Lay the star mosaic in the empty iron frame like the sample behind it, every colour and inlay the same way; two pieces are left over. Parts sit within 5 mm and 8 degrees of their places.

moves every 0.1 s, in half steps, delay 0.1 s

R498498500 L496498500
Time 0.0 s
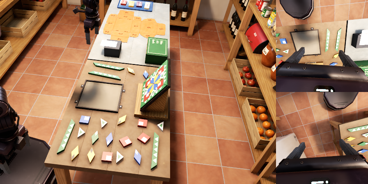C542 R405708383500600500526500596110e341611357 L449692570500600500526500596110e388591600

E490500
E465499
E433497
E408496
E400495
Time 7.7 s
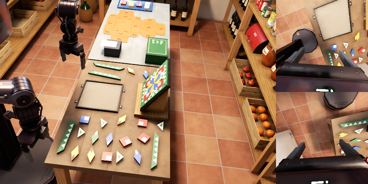C542 R427708400500600500520500598110e366610371 L437698521500600500589500454110e428609591

B538550526
B539551528
B539552529
B539552528
B538550526
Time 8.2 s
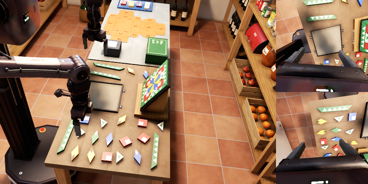C542 R463708434500600500510500599110e405610399 L460698555500600500593500464110e445608624

B536546525
B532541522
B527535519
B521528515
B516520511
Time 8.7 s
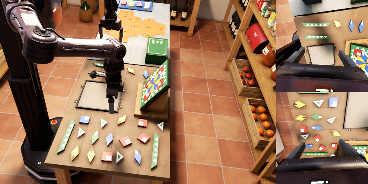C542 R489708463500600500502500600110e432610423 L476698584500600500596500471110e455608650

B509512507
hold
hold
B500500500
R498504498 L498502498
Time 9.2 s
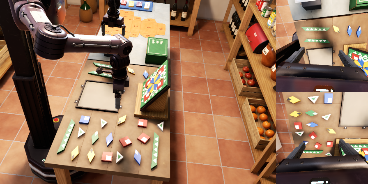C542 R491708467500600500501500600110e436610427 L477698587500600500596500472110e456608654

R503512506e509514505 L503516506e502516498
R503524508e507528505 L503528508e502530498
R501536504e505540503 L499538504e500540500
R496544499e504546501 L496544501e502544498
R493548497e507544503 L496546499e503544495
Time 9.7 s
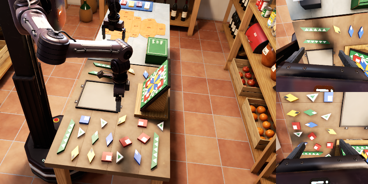C542 R492717468500600500501500600110e437619427 L477707588500600500596500472110e456617654

R496542499e507538505 L496542499e503542495
R498542502e507540505 L498542500e502542498
R498540502e507544503 L498542502e500544500
R498538502e505544503 L498540502e502542498
R498538500e505542503 L498538500e502542498
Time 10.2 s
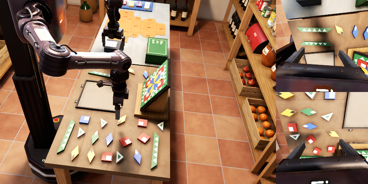C542 R492729467500600500501500600110e437630427 L477719588500600500596500472110e456628654

R496542501e505544503 L498542500e502544498
R498544500e505546503 L496544501e502544498
R498542500e505546503 L498542500e502544498
R498540502e505544503 L498542500e502546498
R498542502e505546503 L498544502e500546500
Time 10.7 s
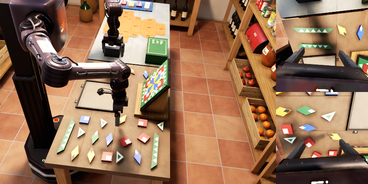C542 R492741467500600500501500600110e437642427 L477731587500600500596500472110e456640654

R498540502e505546503 L498542502e500544500
R498532500e502542502 L498532502e500540500
R498520500e502528502 L498520500e502526498
Le502512498
hold
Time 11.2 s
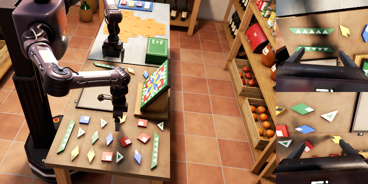C542 R492749467500600500501500600110e437651427 L477738587500600500596500472110e456649654

hold
hold
hold
R504502489500488500460 L495506505500512500460e502490498
R514506475500474500460 L492514511500528500460e497484505
R529512453500452500460 L487524518498552500460e490490512
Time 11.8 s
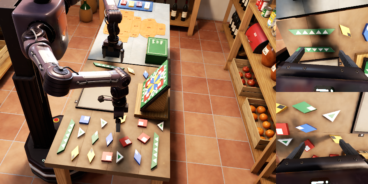C542 R494749465500600500491500600105e437650427 L477740589500600500593500463110e455647654

R542516433500432500460 L482534527498572500500
R549518424500424498460 L480538529500582498500
R548520422500422498500 L478542530500584498460
R550518421500420500500 L479540532500584500460
R550516421498420500500 L481538531500584500470
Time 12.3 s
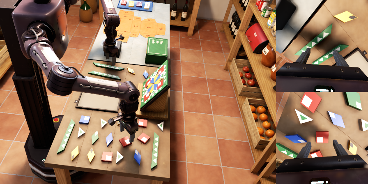C542 R507755444499600501429499571060e442651430 L472750596500600500543500410065e450650660

R550512421498420498500 L481536531500586500500
R545508426500424498500e541520532 L480534529500582500500
R534510444500442498500e533526531 L485528523500560500500
R519514467500464498500 L490520514500538498500
R508508485498482498500 L495510507500518498500
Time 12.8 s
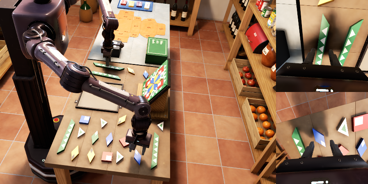C542 R518759427500600500402500519050e451655438 L468759603500600500481500402043e446652663

hold
hold
hold
hold
R496498503
R495498505
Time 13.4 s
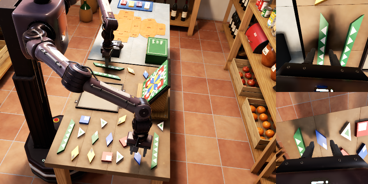C542 R518759426500600499401500517050e451655438 L468759603500600500479500402043e446652663

hold
hold
hold
R501512504
R503526506500498502500
R501528504
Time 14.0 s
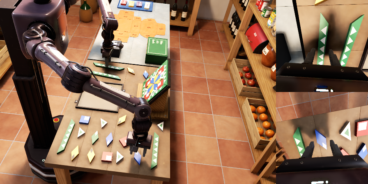C542 R518761427500600500401500517050e453657439 L468759603500600500479500402043e446652663

R498520502500500500477 L500500502
R496510503
R496500501
hold
L498500500
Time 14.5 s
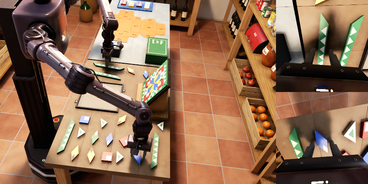C542 R519765427500600500401500517034e453659440 L468759603500600500479500402043e446652663

hold
R498496502
R498482502500500500494
R495466505500498498500
R486456516500492498500
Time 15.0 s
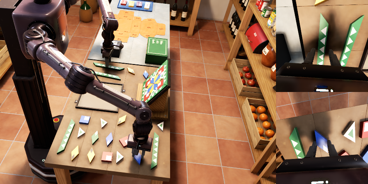C542 R519763427500600500401500516033e452657439 L468759603500600500479500402043e447652663

R473456535500484500500
R454466566500470502500
R436482593500458502500
R428492607500452500500e468482477
R426496609500450500500e480486487
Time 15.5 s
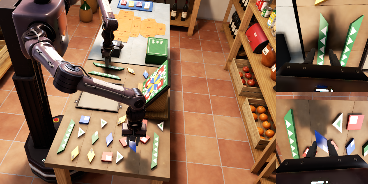C542 R508755444500600499401500490033e442650430 L468759603500600500479500402043e447652663

R426498609502450502500e491492495
R426498607502450502500e495504497
R426498607500452500500e502510500
R426500607500452500500
R428500607500450502500
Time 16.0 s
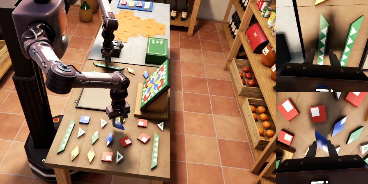C542 R488755473500600499416500446033e441650429 L468759603500600500479500402043e447652663

R428498607500450502500
R428498607502452500500
R427500605502452500500e556502550
R425500605500450500500
R427500605500450500500
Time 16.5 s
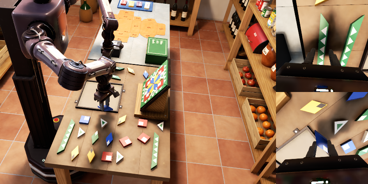C542 R468755502500600500450500413033e455651441 L468759603500600500479500402043e447653663

R428502607500452502500
R431506600500454502500
R447512575502464500500e544518584
R467516546502478500500e525514555
R485510519
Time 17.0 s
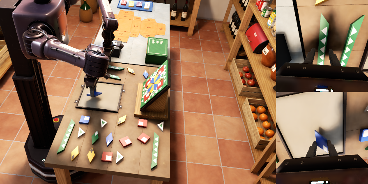C542 R452757527500600500488500401033e469656464 L468760603500600500479500402043e446653663

R494502503500498500500
hold
hold
hold
hold
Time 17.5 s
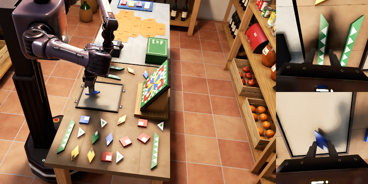C542 R451758528500600500490500400033e469656466 L468759603500600500479500402043e447652663

R499500496
hold
hold
hold
R500504498
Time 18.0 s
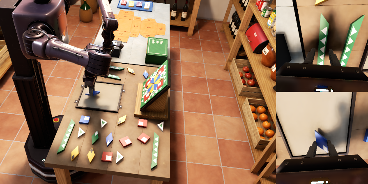C542 R451758528500600500490500400033e469656465 L468759603500600500479500402043e447652663

R500508500502500500500
R500512500
R498514498
R498516498
R498516498500500498510
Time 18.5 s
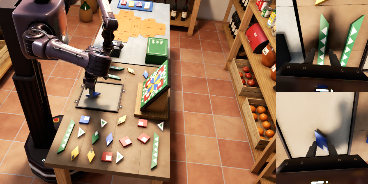C542 R451762528500600500490500400033e469658465 L468759603500600500479500402043e447652663

R498510498500500498507
hold
hold
hold
R498488498
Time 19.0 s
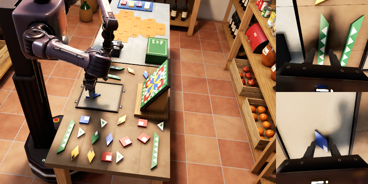C542 R451763528501600500490500400040e469659465 L468759603500600500479500402043e447652663

R499474496500502500500
R499466482500510500500
R499466458500524500500
R499478417500546500500
R496494385502564500503e419486371
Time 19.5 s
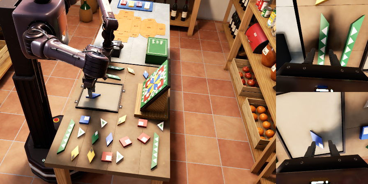C542 R451756518501600500471500404040e463655453 L468759603500600500479500402043e447652663

R488500372502572500500e392488365
R480500372500574500500e369494377
R473500379500572500500e349498392
R468500384500570500500e330504413
R461500393498568500500e320516437 Le503500495
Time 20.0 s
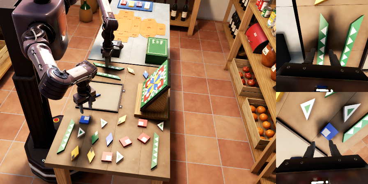C542 R446756484501600501417501444043e425653421 L468759603500600500479500402043e446653663

R454500402500566502500
R445502395498568502500e319506492
R438506390498570500500e316498517
R441508408498560500500
R456514440498540500500
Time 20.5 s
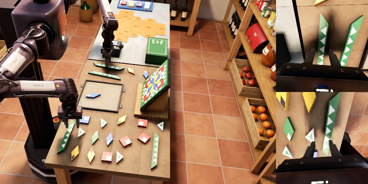C542 R431757457500600501400500503043e375655420 L468759603500600500479500402043e447652663

R479514471500522500500
hold
R498500498
hold
hold
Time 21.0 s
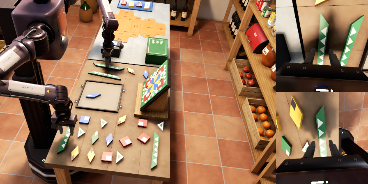C542 R429759453500600501401500513043e370654422 L468759603500600500479500402043e447652663

R496506503
R496520503498500500500
R498526502
R498522500498500500476
R498512500
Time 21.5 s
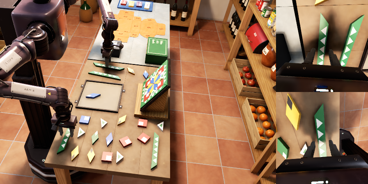C542 R429764453500600499401500513043e374654421 L468759603500600500479500402043e447652663

hold
hold
hold
hold
hold
R498488502
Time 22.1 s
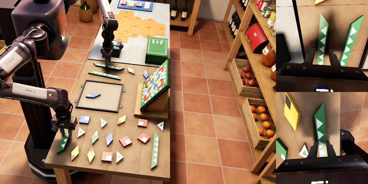C542 R428765453500600499401500513026e375654421 L468759603500600500479500402043e447652663

R498474502
R506462509
R518454524
R540462550
R561476581
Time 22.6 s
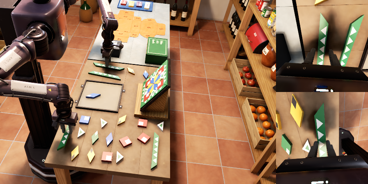C542 R431756457500600499401500513026e379655419 L468759603500600500479500402043e447652663

R565488601500498500500
R557494606
R541498609502498500500
R528498611
R515496611e657504569
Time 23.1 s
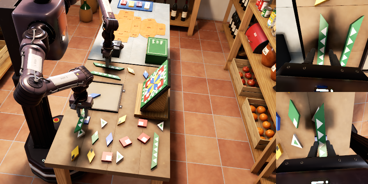C542 R447755484500600499401500511026e427657422 L468759603500600500479500402043e447652663

R506498613500498500500
R495498612
R482498614e615516615
R469500614e606502633
R459504612502498500500e583510641
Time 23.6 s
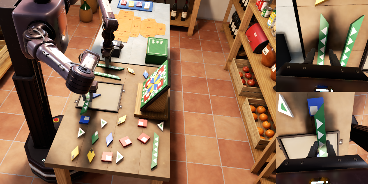C542 R446755515500600499401500511026e463660453 L468759603500600500479500402043e447652663

R458510596e554518627
R466516566e532508598
R479512534e515494558
R492504511
hold
